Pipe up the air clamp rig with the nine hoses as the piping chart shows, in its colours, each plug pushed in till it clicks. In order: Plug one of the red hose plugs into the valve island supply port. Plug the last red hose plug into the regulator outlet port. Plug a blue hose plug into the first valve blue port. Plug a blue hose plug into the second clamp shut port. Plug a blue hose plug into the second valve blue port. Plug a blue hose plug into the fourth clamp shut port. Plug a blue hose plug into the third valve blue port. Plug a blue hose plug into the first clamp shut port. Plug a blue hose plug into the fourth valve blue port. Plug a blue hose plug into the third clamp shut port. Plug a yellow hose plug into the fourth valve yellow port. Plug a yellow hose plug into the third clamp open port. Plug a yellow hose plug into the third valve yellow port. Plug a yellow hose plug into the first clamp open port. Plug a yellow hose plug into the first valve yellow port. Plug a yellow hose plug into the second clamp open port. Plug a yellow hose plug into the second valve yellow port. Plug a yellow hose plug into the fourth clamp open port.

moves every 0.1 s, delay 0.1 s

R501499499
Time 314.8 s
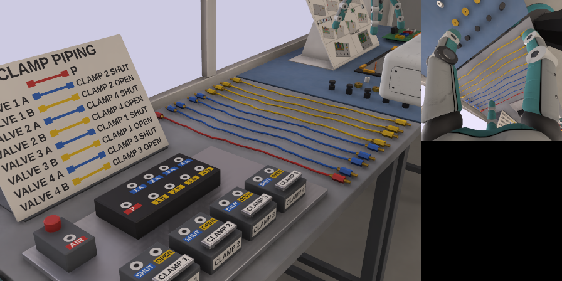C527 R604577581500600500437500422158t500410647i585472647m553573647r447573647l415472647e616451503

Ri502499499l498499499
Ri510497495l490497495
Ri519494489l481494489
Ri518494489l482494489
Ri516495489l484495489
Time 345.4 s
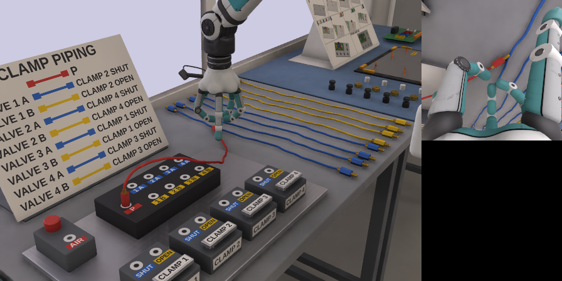C527 R503631534501600500596499528017t500483632i609465633m510513632r490513632l390464632e562504479

Rl496499496
Rl496499496
R501500499
R500506498500500501500
R500512497
R499515496500499501500
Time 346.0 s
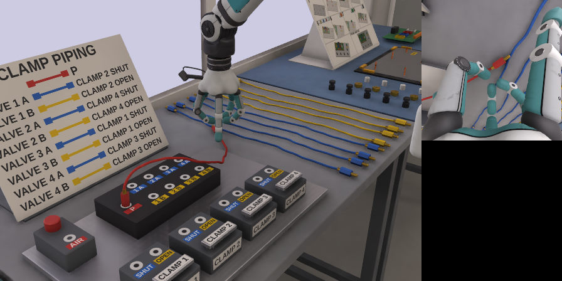C527 R503633534500600500596500528018t500483633i609465633m510513632r490513632l389465631e561506480

R499515496
R500514497
R500511499
R498507499l498499498
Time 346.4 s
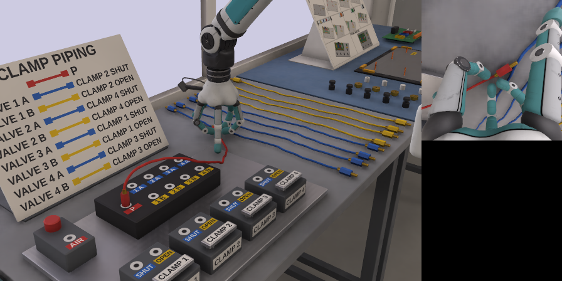C527 R502639532500600500596500529018t500483633i609465633m510513632r490513632l388464630e560510480

R497505498l498498498
R496504497
R496504497l500497499
R498504498l501498500
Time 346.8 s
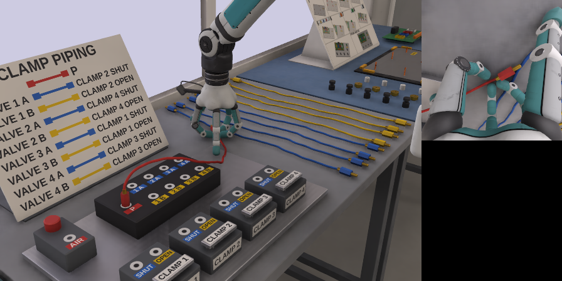C527 R500641532499600498596501529018t500483633i609465633m510513632r490513632l383463626e559513480

R500504499i502499498l503499502
R501504499i503499498l506500505
Ri503498497l508500507
Rl508500507
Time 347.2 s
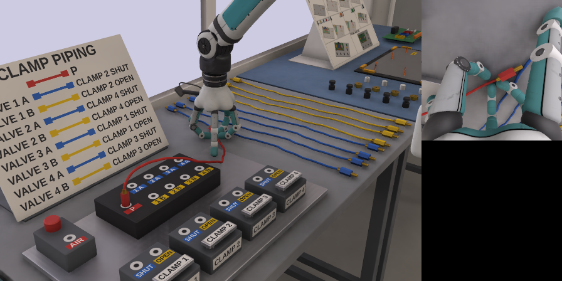C527 R500641532499600498596501529017t500483632i610465632m510513632r491514632l383463624e559513480

Ri503499497m500501501l508500507
Ri501500499l509500508
Rt500501500m499500501r500499501l507501506
Rt500505501m497497501r502496501l505501505
Rt500505500
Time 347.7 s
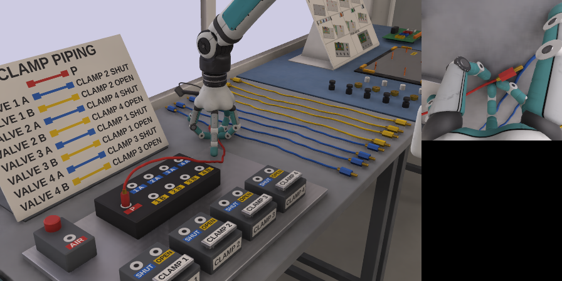C527 R500641532499600498596501530017t500484632i613463629m510513632r491513632l383462625e559513480

Rt500505500m497496500r503496500
Rt500505500m498496500r503496500l505501505
Rt500505500m498496500l505501505
Rt500505500m497497500r503497500
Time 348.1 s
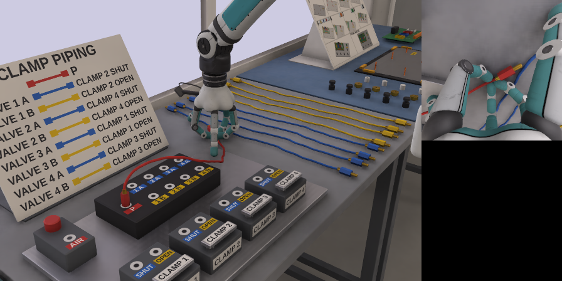C527 R500641532499600498596501529005t500490632i613463629m507509632r493508632l382463624e559513480

Rt500501500m497496500r504496501
Rm496496501r501500500
Rt500503498m498498498r502498498
Rt500509494i496501504m496496495r504495495l506501506
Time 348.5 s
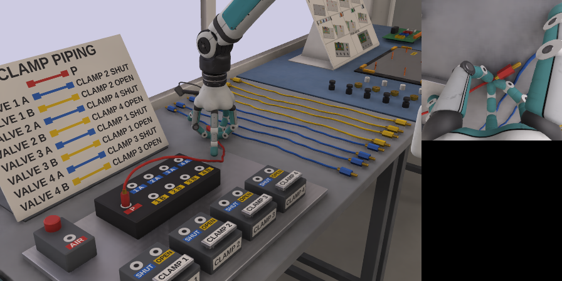C527 R500641532499600499596501529003t500490634i613463629m506507634r494507634l383463625e558513480

Rt500512491i494502505m494493492r507492492
Rt500512491i494502505m494492492r507491492l506501506
R502501500i494502505l507501506
R502497499i494502505l507501507
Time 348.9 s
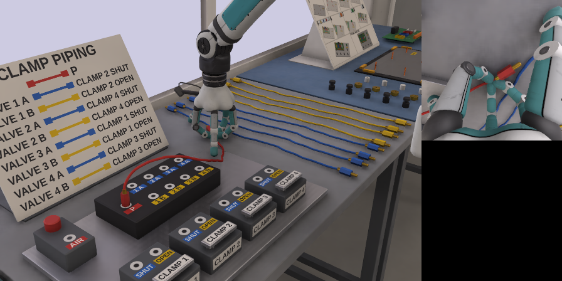C527 R500641532499600498596501529002t500493633i609465633m505507632r494508633l382463625e559513480

R502493499i494502505
R502490500i494502505
R502488501t500509493i494502504m495493494r506492494l507502506
R501488500t500506495i494502504m497496496r504495495l507502506
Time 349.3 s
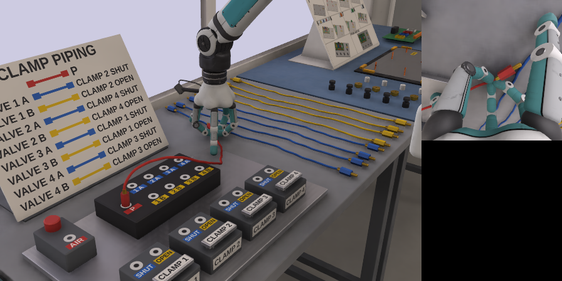C527 R500638532499600500596501529001t500493633i603467638m506507632r494507633l388464630e559509479

R501490500t500505496i496501503m497497497r504496496l506502505
R502494500i495501503l506502505
R501497500i497501502m497496497l506502505
R501498500i500501500l506502504
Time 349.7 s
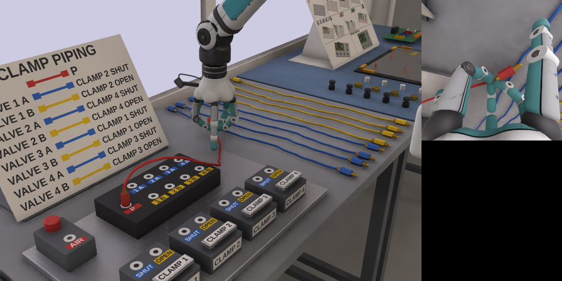C527 R500635532500600500596500529002t500492633i597468642m506508633r494508633l396466637e560508479

Ri500501500l505501503
hold
Rl504501503
Ri498500501l505502503
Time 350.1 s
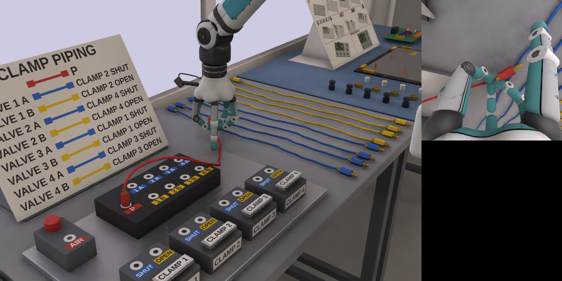C527 R500635532500600500596500529002t500492633i596469642m506508633r494508633l402468641e560507479

Rl504501502
Rl499500499
Rl501500500
Ri499500500l502501501
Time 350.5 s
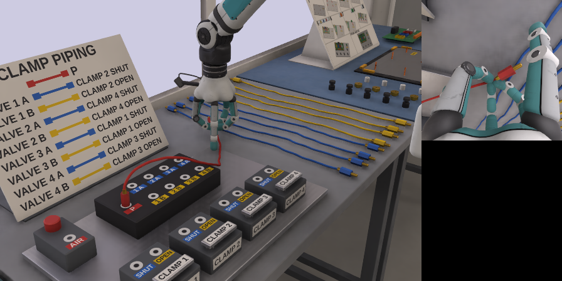C527 R500635532500600500596500529002t500492633i594469643m506508633r494508633l405469642e560507479

hold
Ri499500500l503501502
Ri497501501l503501501
hold
R500493496500497500500i497501501
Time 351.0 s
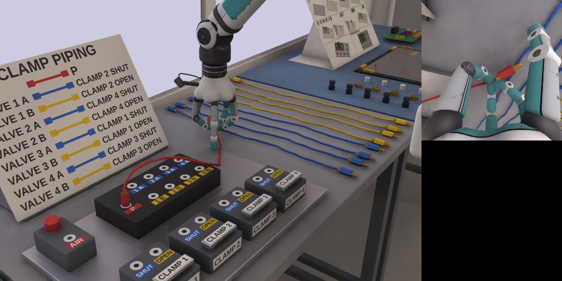C527 R500635532500600500596500529002t500492633i591470644m506508633r494508633l410471645e560507479

R497483491500492500500i498501501l501501500
R494470484499486499500
R492460478498481499500
R490455475498479499500m497496496
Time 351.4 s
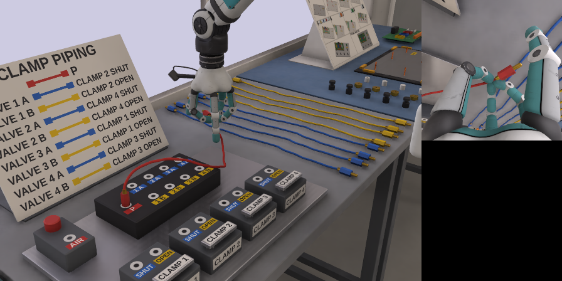C527 R497623525500600499588500547002t500492633i589471645m506508633r494508633l411471645e560498474

R490454474498478499500t500507495m496495496r505494495
R493454472498477498500t500508494m496494495r505493494
R497456469497477497500t500509493m495493494r506493494
R502458466497477497500t500510492m494492493r507492493
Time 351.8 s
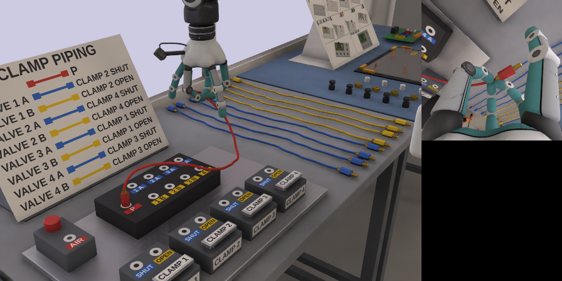C527 R494603512504600497566500575002t500493633i589471645m506508633r494508633l411471645e562486465

R507461463497477496500t500511491r507491492
R511464461497478496500
R514467460497478495500
R515468459498478494500m494492492
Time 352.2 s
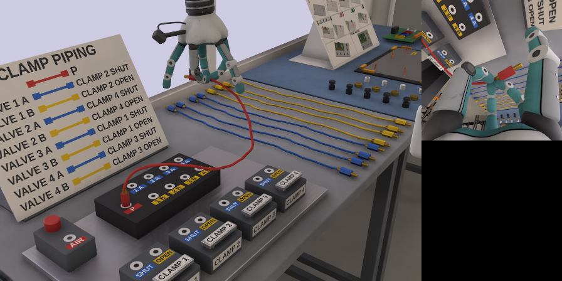C527 R498587495511599496537500593001t500493633i589471645m505507632r494507633l411471645e568473454

R515468458498478494500
R515469458498478495500
R516470458499477494500
R517477455500476493500
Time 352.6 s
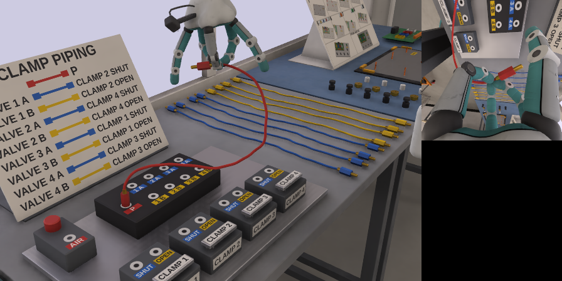C527 R505574477520598500502499600001t500493633i589471645m505508632r494507633l411471645e575463442

R517488452500474493500
R516504453500474494500
R515520456501475494500t500509493m495493494r506492493
R513530459502476494500t500506495i499500500m497496496r505495495l501500501
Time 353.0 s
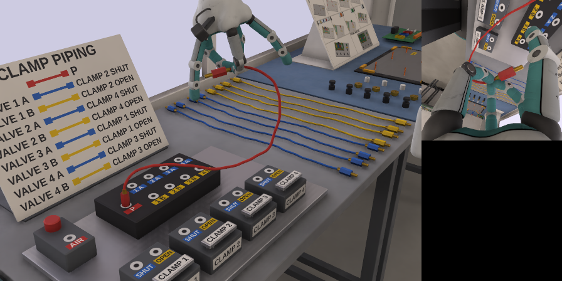C527 R512575456527596511463499593001t500493633i589471645m505507632r494507633l411471645e579459432

R512534461502477495500t500504496m497496497r504496496
R513537463502478496500
R513538464502479496500t500505496i501500500r504495496
R511539467502481497500t500507495m496495496r505494495
